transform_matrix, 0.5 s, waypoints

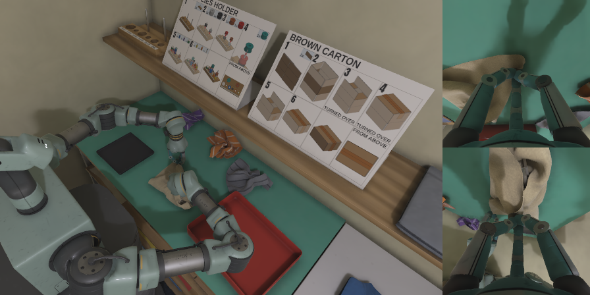R 467 21 81, 21 60 -78, -86 48 14, 0, tips 0 -6 146, 8 -1 147, -3 7 147. L 590 145 27, 0 -8 -100, 91 42 -3, 0, tips 0 3 145, 8 -3 148, -6 -3 148. Base. Camera 47 -579 1043, 53 46 -71, 70 -71 6
right matrix: -0.457 -0.864 0.212 0.467 -0.641 0.485 0.595 0.021 -0.617 0.136 -0.775 0.081; gripper: 0.000; thumb: 0.000 -0.006 0.146; index: 0.008 -0.001 0.147; middle: -0.003 0.007 0.147
left matrix: -0.417 0.909 0.002 0.590 0.906 0.416 -0.077 0.145 -0.071 -0.030 -0.997 0.027; gripper: 0.000; thumb: 0.000 0.003 0.145; index: 0.008 -0.003 0.148; middle: -0.006 -0.003 0.148
base: 0.000 0.000 0.000

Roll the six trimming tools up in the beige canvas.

right matrix: -0.457 -0.864 0.212 0.467 -0.641 0.485 0.595 0.021 -0.617 0.136 -0.775 0.082; gripper: 0.040; thumb: 0.000 0.021 0.127; index: -0.028 -0.016 0.116; middle: 0.027 -0.016 0.117
left matrix: -0.417 0.909 0.002 0.582 0.906 0.416 -0.078 0.146 -0.071 -0.031 -0.997 0.043; gripper: 0.040; thumb: 0.000 -0.020 0.128; index: -0.026 0.015 0.117; middle: 0.029 0.016 0.116
